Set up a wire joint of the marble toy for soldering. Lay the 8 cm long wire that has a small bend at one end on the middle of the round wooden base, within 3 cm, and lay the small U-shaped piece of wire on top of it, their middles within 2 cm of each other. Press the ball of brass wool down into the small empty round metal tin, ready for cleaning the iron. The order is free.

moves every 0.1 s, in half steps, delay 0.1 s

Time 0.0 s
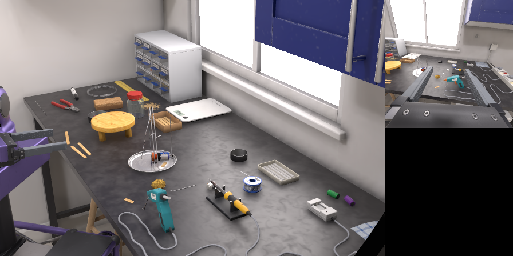C523 R417629539583511555555500417080e354546547

hold
R506506506498500504500
R517512513494502510500
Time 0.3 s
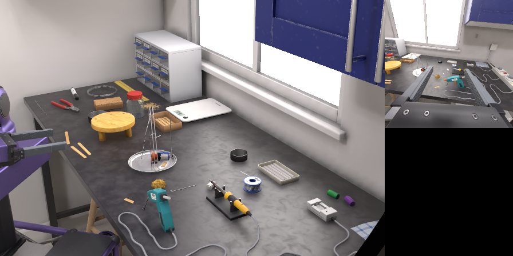C523 R418629539583512555555500417080e354546548

R527520523489502518500
R537532532484502525500
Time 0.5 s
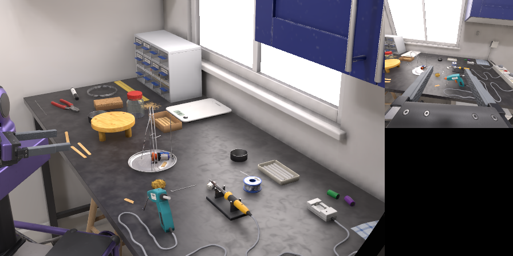C523 R421632542582519554554501416080e356544552

R544536537481504532500
R548538539480504533497
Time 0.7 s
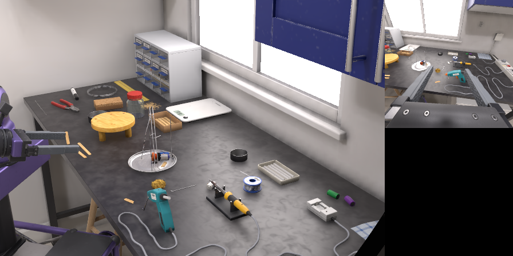C523 R426636546580532551553501415080e358541559

R548540539481504532500
R552544542482506533493
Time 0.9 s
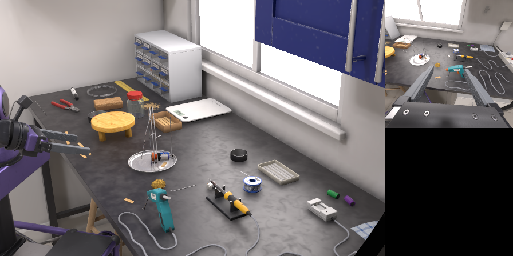C523 R431640550576545547552501415077e360539566

R559546547480506533500
R566550550480504533492
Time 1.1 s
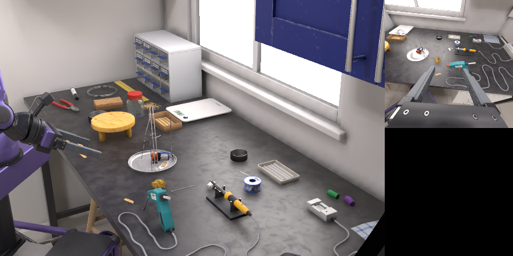C523 R439647557568561540550501413064e362538572

R567554552483504531500
R570556554485504530492
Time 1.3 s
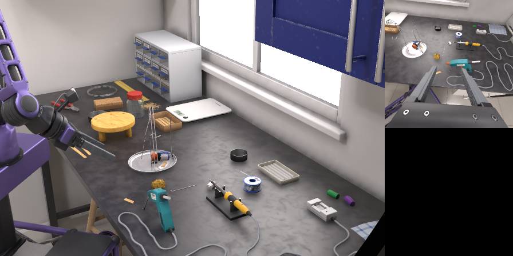C523 R445651561563569537549502413062e365538574

R573556555485504527500
R575556554488504519493
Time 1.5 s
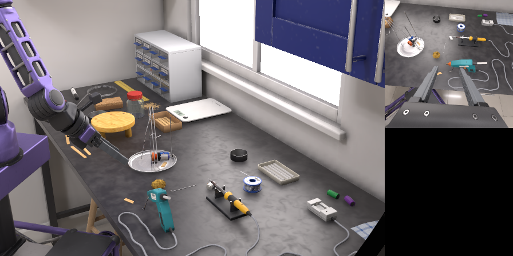C523 R453658568555577532548502412054e369539572

R575556554492504514500
R575556554493504511500
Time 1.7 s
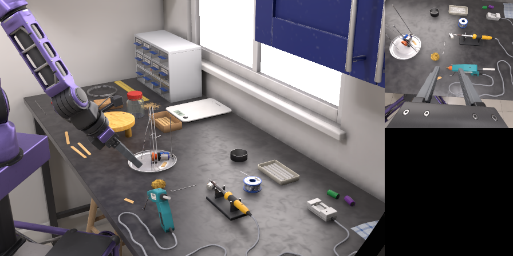C523 R461664574551581529546502411047e377542567

R571552551e574538455
R565548545e565548437
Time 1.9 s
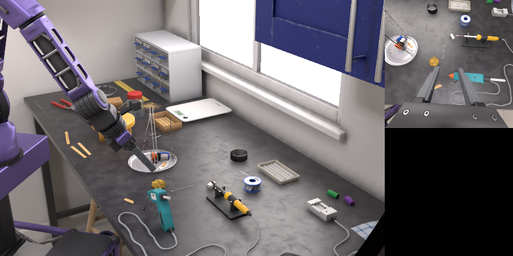C523 R469670580550583526546501411047e385546563

R560546539501502497497e551568397
R548538532e530594356
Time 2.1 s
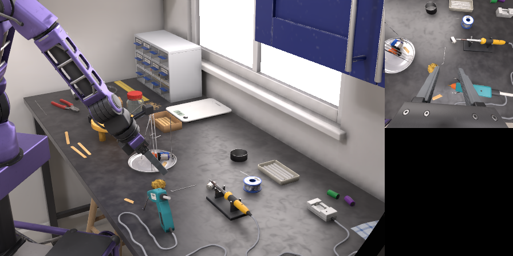C523 R475676585550583526545501411044e392553553

R539524524502502496500e519596369
R542516520502502492500e521580416
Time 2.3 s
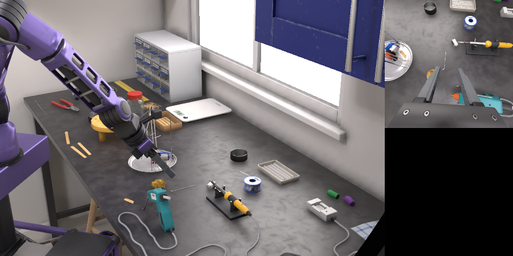C523 R479679587551582526545501411044e394563538

R541522523e530570448
R537524520503500494500e532568459
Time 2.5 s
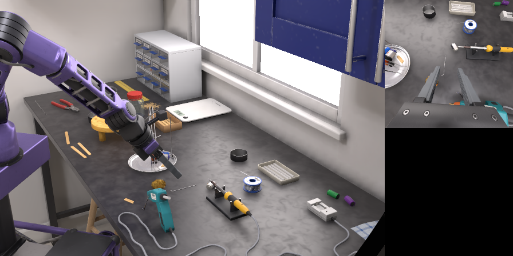C523 R484681590553581526544500410044e398571533

R530522520503500494500
R519514512
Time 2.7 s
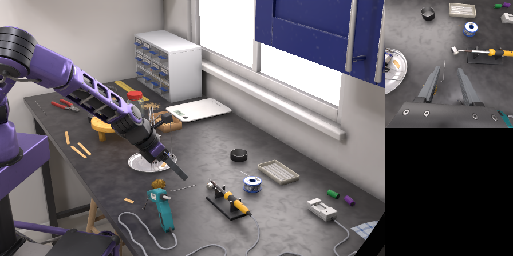C523 R487684592554579527544500410044e401577530

R507506505501502497500
hold
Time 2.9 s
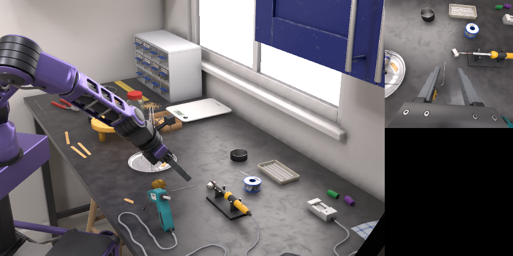C523 R488684593555579527544500410044e402579529

hold
R500510507500498500492
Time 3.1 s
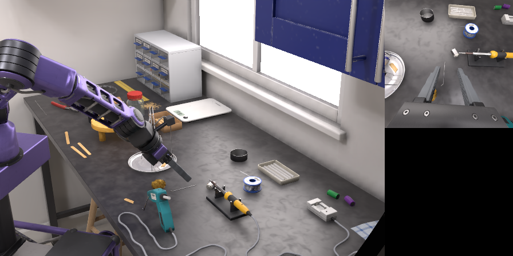C523 R488684593556579527544500410044e402580528

R502524511500498500479
R502538515
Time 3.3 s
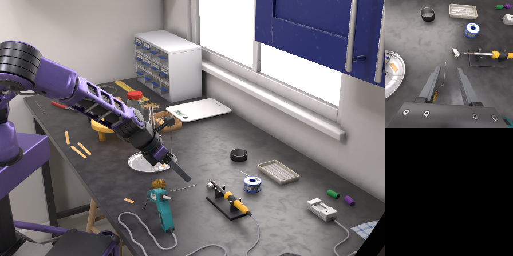C523 R488687594555579527544500410027e403583527

R502544515500500500495
R502540511
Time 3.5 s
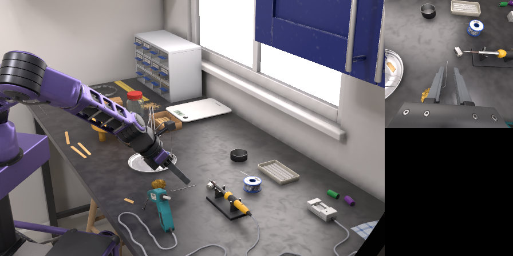C523 R489692596555579527544500410022e406589525

R500528504
R498518501
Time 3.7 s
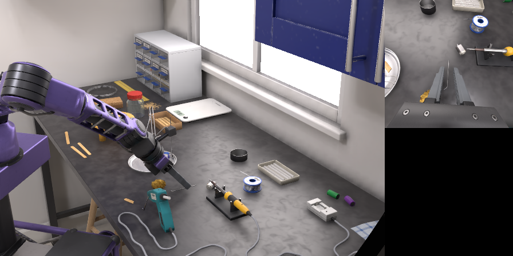C523 R489695596555579527545500410022e407593524

R500510500
R500512500
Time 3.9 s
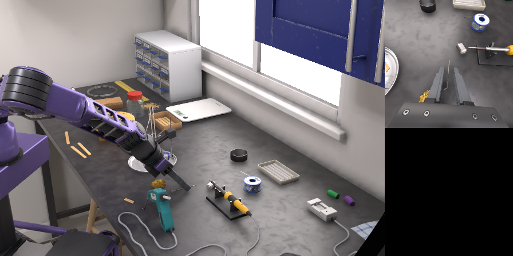C523 R489695596556578528545500410022e407594524

R500514500
hold
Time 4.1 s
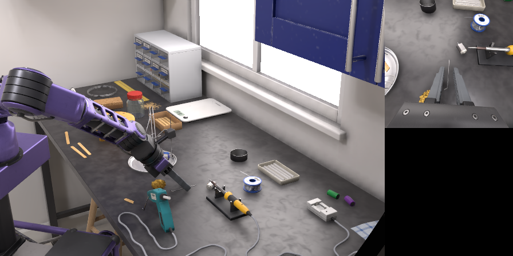C523 R489695596556578528545500411022e407594523

R500516500
hold
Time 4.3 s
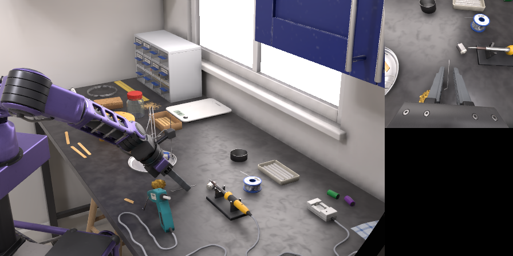C523 R489695596556578528545500411022e407595523

hold
R500510500499502503491
R500504500499502503478
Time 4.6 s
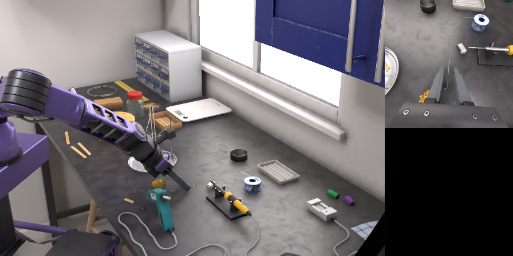C523 R489695596556578528545500410022e407595523

hold
hold
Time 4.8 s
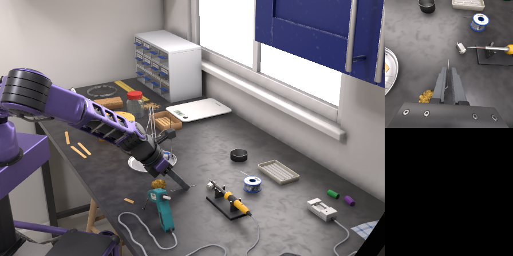C523 R488695596556578527544500410002e407594523

hold
R501500502
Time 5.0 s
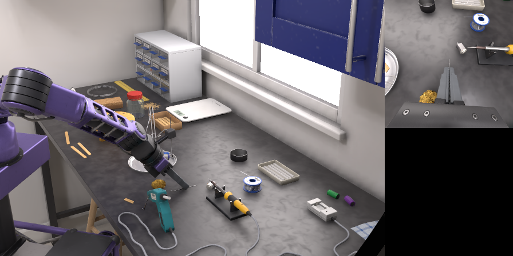C523 R488695596556578527544500410001e407594523

R501482502
R499456503
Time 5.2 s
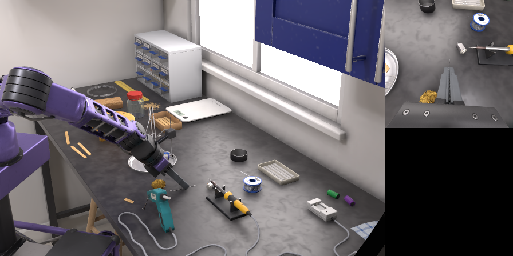C523 R489694596556579527544500410001e407592524

R486432512
R474416522e466416533
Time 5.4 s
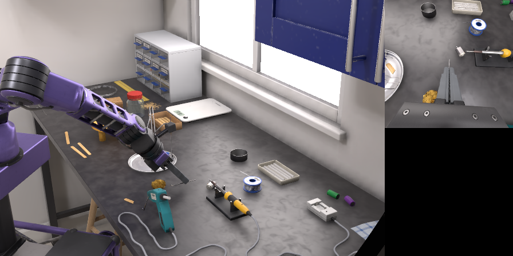C523 R487687598556579527544500410001e404584527

R463412533500502500500e461416536
R455414542500504500500e456416544
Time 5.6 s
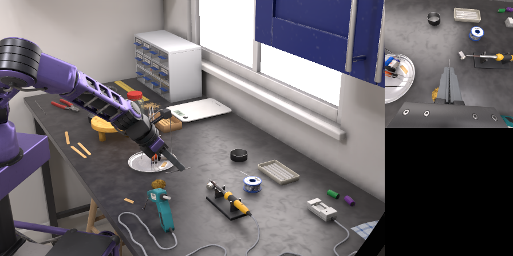C523 R482674602556579527543500410001e400575531

R453414546500504500500e451416551
R453414546e443416558
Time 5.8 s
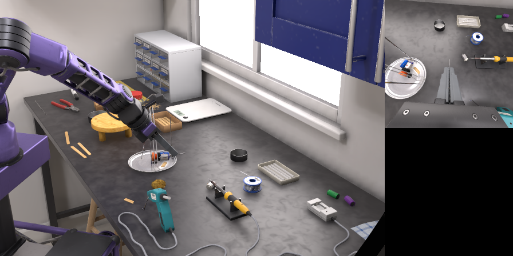C523 R478667606556579526542500409001e394565536

R453416546500502500500e436420562
R452424549500504500500e434430561
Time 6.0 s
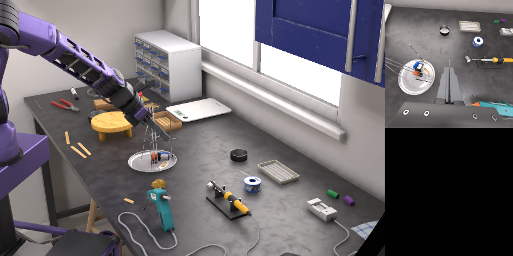C523 R473658611557579525541500409001e387556543

R444440560501504502500
R437462571501504502500
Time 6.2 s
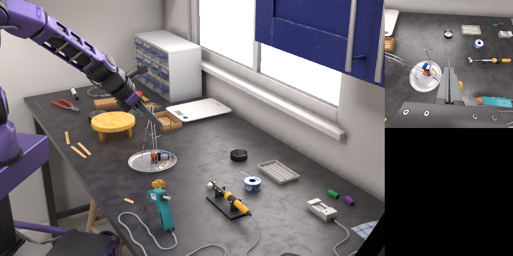C523 R466651617557579524539500408001e380549550

R437490578500506500500
R440510583500506500500
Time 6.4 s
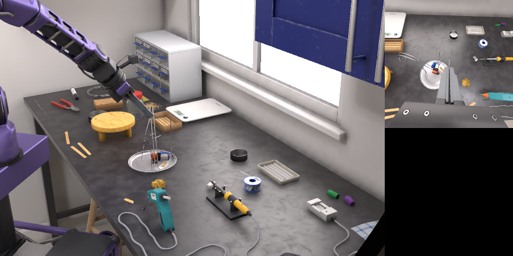C523 R459649625557579522537500407001e378545558

R440520588501504502500
R442524587501504502500e531492565
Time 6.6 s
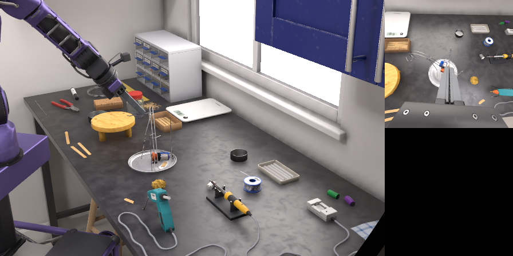C523 R451652637558579521535500406001e380543566

R447526584500506500500e551504556
R452528581500506500500e566514554
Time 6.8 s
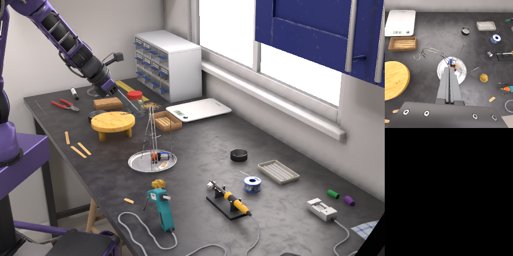C523 R446654644558579520533500406001e385543572

R455530582501504502500e574520561
R456532583501504502500e578528568
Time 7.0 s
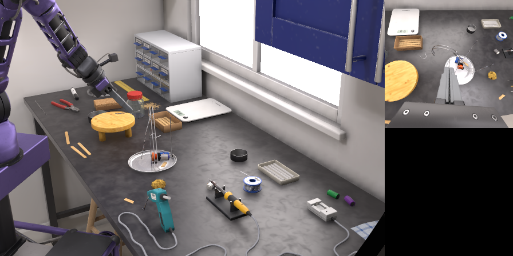C523 R440658655558579519531500405001e393545579

R458534587500504500500e580540579
R458538591500504500500
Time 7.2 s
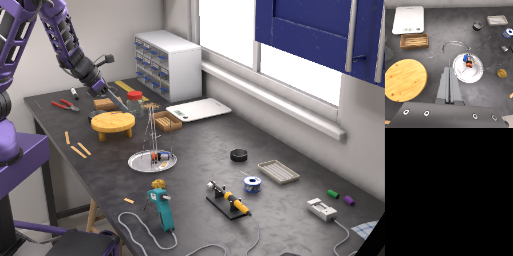C523 R437661662559579518529500404001e402550587

R461538592500506500500
R464538594500506500500
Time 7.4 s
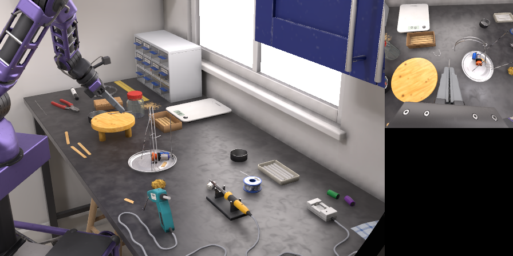C523 R432665672559579516527500404001e409555599

R468538592500504500500
R469536590501504502500
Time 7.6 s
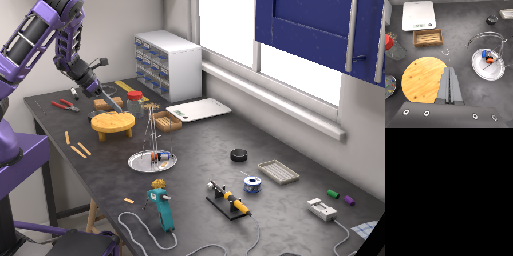C523 R429670683560579515525499403001e414562610

R474530575e521552576
R482522552502502499500
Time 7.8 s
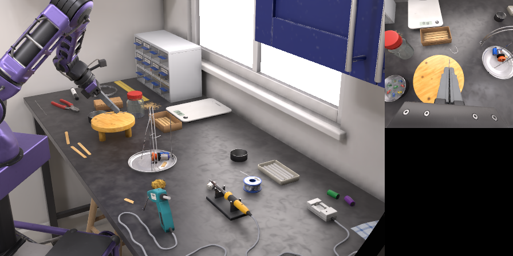C523 R426673691559579514524500403001e416567619

R491512528
R495504512
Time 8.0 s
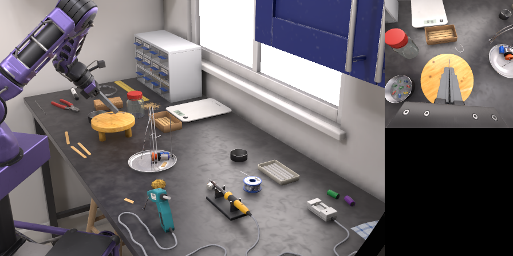C523 R424675695560579514523500403001e416570623

R501500502
hold
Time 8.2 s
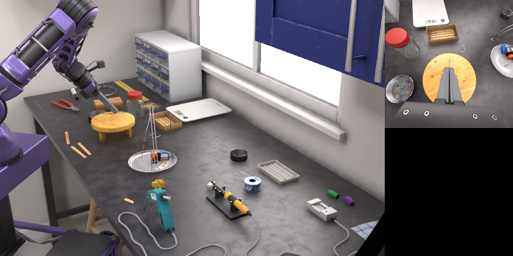C523 R425675695560579514523500403001e416570623

hold
R498504497
R493512492
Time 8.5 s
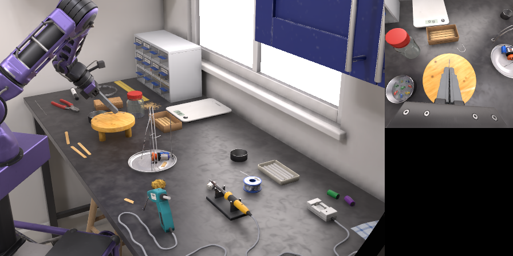C523 R424675695560579515523500403001e417570623

R492518491
R494520494
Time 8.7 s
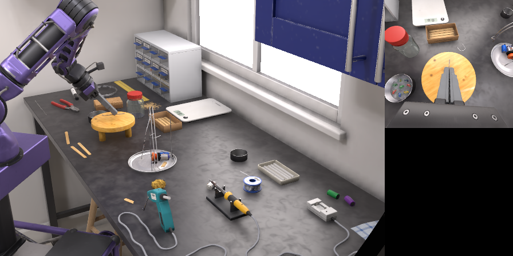C523 R424677694560579515523500403001e417571624

R496516498
R499510498
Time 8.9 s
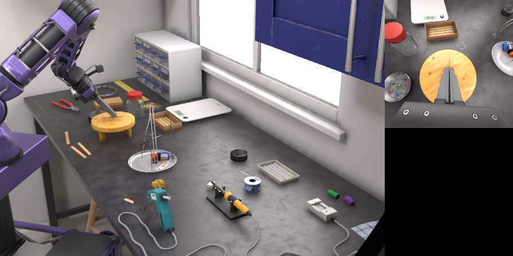C523 R423679694560579515523500403001e417572625

R499508498
R500506500
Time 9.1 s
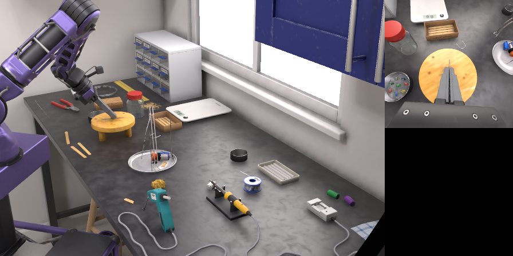C523 R423680693560579515523500403001e418572625

R500504500
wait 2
R500502500
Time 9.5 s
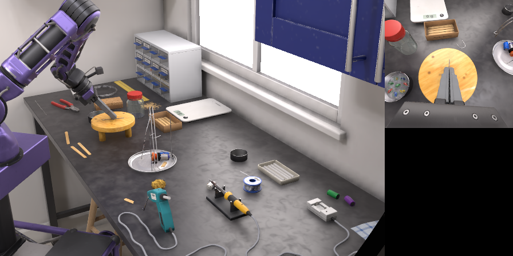C523 R423680693560578515523500403001e417572625

R500500500498500501513
hold
hold
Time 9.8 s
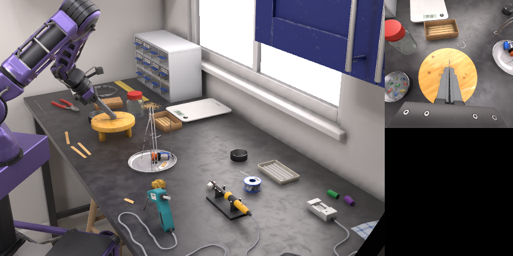C523 R423680693560579514523500403014e417572625

hold
R503496501
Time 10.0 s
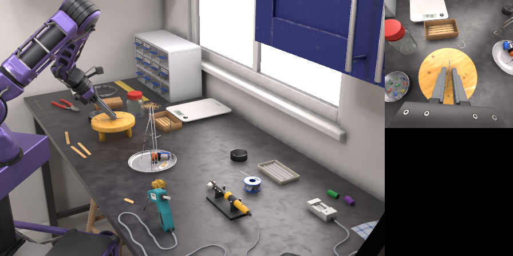C523 R423680693560579514523500403014e417572625

R504480500
R511460498500500500503
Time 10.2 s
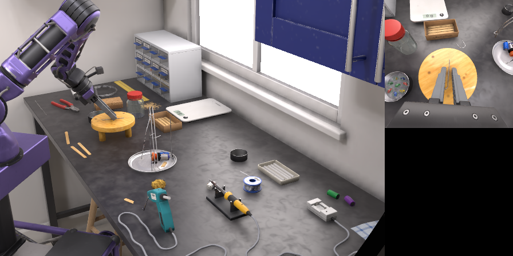C523 R423679693560579514523500403014e417571624

R535448493501502502500
R566444490499502503522e502472439
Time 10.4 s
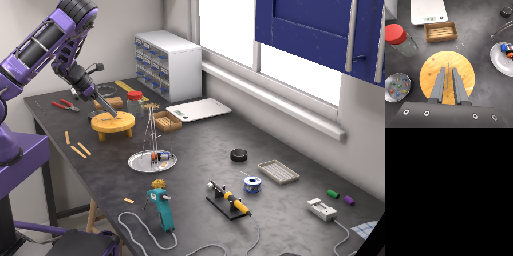C523 R427672693560579514523500403017e416567620

R584446486499500503500
R589448486499500503527
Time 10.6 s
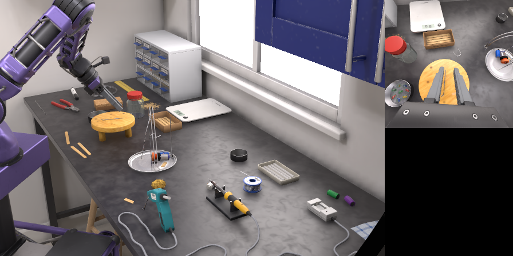C523 R434668692559580513522500403038e416565612

R590448485499502503500
R590456485499502503500
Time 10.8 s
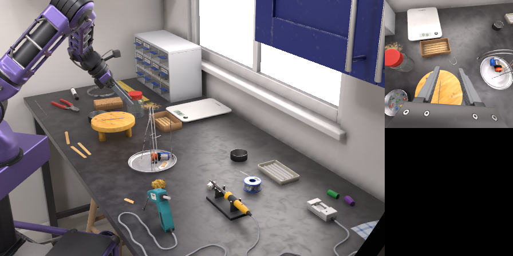C523 R446660690558581513522500402058e416563607

R580488486499500503500e521512469
R564526491499500503500e533530485
